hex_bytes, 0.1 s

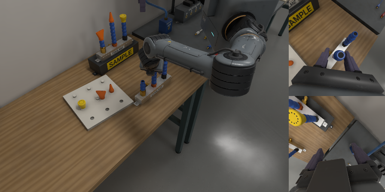R -20 548 1165, 0 100 0, -11 0 99, 94. L 39 670 767, 13 81 57, 98 0 -21, 48. Base. Camera 804, -1 74 67, 100 1 0

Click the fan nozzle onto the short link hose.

8008008008008008000008508007958008008007D4800800800
